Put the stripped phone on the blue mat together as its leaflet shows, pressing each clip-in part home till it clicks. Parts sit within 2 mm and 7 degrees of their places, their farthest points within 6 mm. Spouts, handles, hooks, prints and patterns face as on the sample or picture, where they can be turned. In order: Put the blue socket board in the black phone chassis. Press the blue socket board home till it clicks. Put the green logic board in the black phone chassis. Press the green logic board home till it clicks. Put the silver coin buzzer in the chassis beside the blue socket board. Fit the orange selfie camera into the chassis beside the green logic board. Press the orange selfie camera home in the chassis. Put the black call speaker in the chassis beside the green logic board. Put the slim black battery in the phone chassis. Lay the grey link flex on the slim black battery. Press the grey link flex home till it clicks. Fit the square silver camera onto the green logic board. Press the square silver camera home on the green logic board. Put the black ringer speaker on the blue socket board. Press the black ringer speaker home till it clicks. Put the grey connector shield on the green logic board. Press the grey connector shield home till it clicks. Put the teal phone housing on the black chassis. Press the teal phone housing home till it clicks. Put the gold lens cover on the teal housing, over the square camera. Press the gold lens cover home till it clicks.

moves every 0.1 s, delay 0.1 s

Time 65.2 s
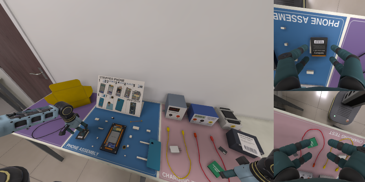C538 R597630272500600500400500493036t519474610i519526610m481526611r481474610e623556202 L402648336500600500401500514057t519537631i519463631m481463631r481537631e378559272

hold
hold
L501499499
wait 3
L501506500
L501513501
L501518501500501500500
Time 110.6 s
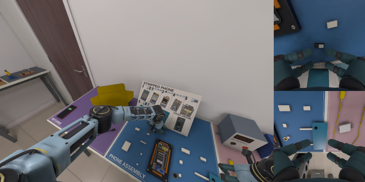C538 R596630271500600500590500457036t519474610i519526610m481526610r481474610e622555201 L535661347511598514422500563026t519521609i519479609m481479609r481521609e461583312

L499509499
L499504499500500499500
hold
hold
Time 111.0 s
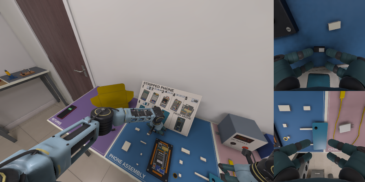C538 R596630271500600500590500457036t519474610i519526610m481526610r481474610e623555202 L535663347511598514422500563026t519521609i519479609m481479609r481521609e461584312

hold
Lt500495500i500505500m500505500r500495500
hold
Lt500495500i500505500m500505500r500495500
Lm500505500r500495500
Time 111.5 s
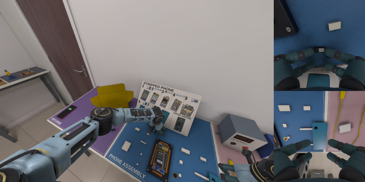C538 R596630271500600500590500457036t519474610i519526610m481526610r481474610e623555202 L535663347511598514422500563018t519517609i519483609m481483609r481517609e461585312

Lt500501500i500499500m500505500r500495500
Lm500505500r500495500
Lm500505500r500495500
Lm500505500r500495500
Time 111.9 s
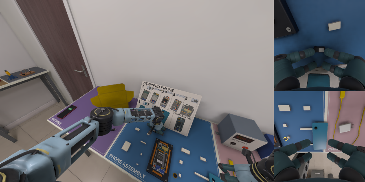C538 R596630271500600500590500456036t519474610i519526610m481526610r481474610e623555202 L535663347511598514422500563019t519518609i519482609m481488609r481512609e461585312

Lm500505500r500495500
Lm500505500r500495500
Lt500499499i500502499m500501499r500499499
Lt500497498i500504498m500502497r500498497
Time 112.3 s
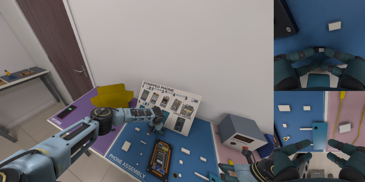C538 R596630271500600500590500457036t519474610i519526610m481526610r481474610e623555202 L535663347511598514422500563019t519518609i519482609m481493610r481507610e461585312

L499498499i500504498m500502497r500498497
L498495499
L498489499t500499500
L499480500m500502499r500498499
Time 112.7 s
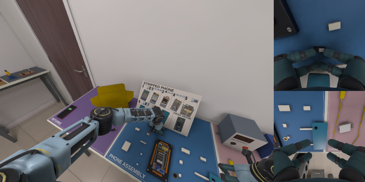C538 R596630271500600500590500457036t519474610i519526610m481526610r481474610e623555202 L535662347511598514422500563014t519516608i519485608m481493608r481506608e461584312

L499475500i500501500m500501500r500499500
L499477500t500499500
L499483499
L499490499r500498499
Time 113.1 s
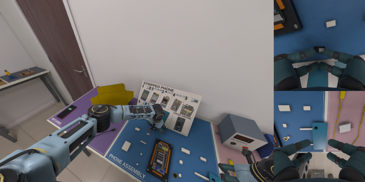C538 R596630271500600500590500457036t519474610i519526610m481526610r481474610e623555202 L535656347512598514422500563014t519515608i519485608m481493608r481507609e459581314

Lm500502499
hold
hold
hold
B496493500
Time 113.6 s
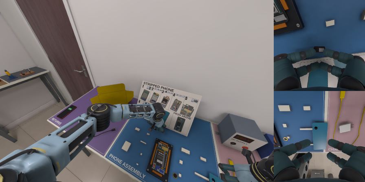C538 R596630271500600500590500457036t519474610i519526610m481526610r481474610e623555201 L535655347511598514422500563014t519515608i519485608m481493608r481507608e459581314

B489481501
B481467501
B475457501
B473453501
